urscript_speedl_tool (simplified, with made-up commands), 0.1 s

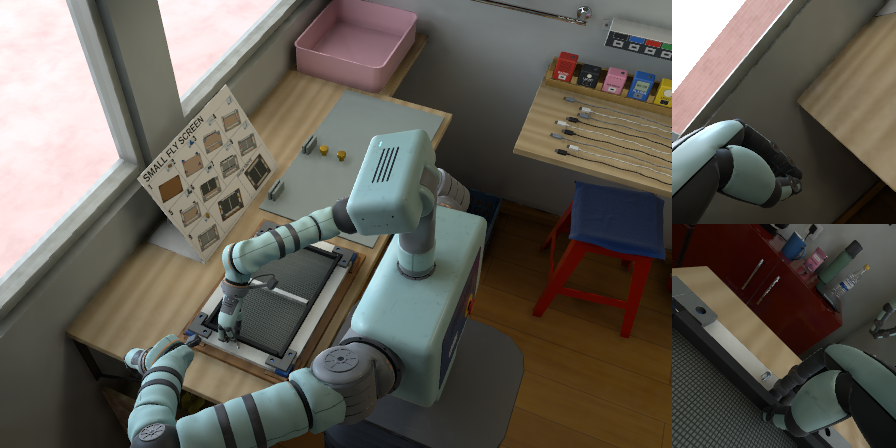R -245 1340 827, 2 100 -5, -44 -3 -90, 5, tips 13 29 105, 18 46 106, 4 47 105. L -413 1258 681, -8 100 4, 90 9 -42, 0, tips 12 -35 104, 18 -42 105, 4 -41 105. Base. Camera 1384, 0 75 66, 100 0 0

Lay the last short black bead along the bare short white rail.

right: speedl(in_tool([0.000, 0.000, 0.005, 0.00, 0.00, 0.00]), a=5)
right: rq_move(255)
right: set_thumb([-0.015, -0.085, 0.030])
right: set_index([0.008, 0.066, 0.024])
right: set_middle([0.000, 0.025, 0.010])
left: speedl(in_tool([0.000, 0.000, 0.000, 0.00, 0.00, 0.00]), a=5)
left: rq_move(255)
left: set_thumb([0.000, 0.000, 0.000])
left: set_index([0.000, 0.000, 0.000])
left: set_middle([0.000, 0.000, 0.000])
set_base([0.000, 0.000, 0.00])
